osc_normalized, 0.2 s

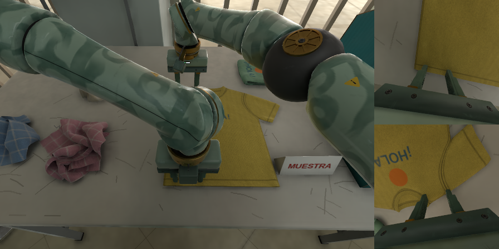R 664 0 32, 0 0 -100, 0 100 0, 45. L 364 -2 26, 0 0 -100, 0 -100 0, 45. Base. Head 0 52. Camera 213 0 411, 62 0 -79, 0 -100 0

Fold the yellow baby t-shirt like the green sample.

[-0.004, -0.001, -0.026, 0.000, 0.000, 0.000, 0.17, 0.000, 0.000, -0.019, 0.001, 0.015, 0.000, 0.18, 0.000, 0.000, 0.000, 0.000, 0.000]
